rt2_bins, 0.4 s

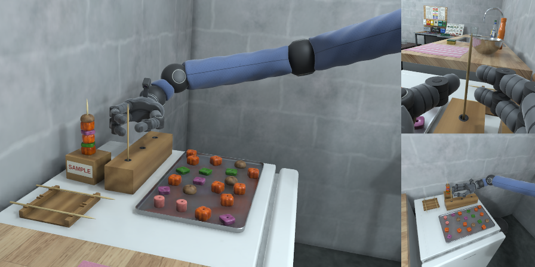R 868 -174 137, -2 100 -3, 100 3 3, 19, tips 0 -22 177, 15 19 178, -15 19 178. Base. Camera 625 708 419, 8 -95 -31, -99 -11 6

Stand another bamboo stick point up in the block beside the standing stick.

0 131 122 161 93 103 159 219 128 128 128 128 128 128 128 128 128 128 128 128
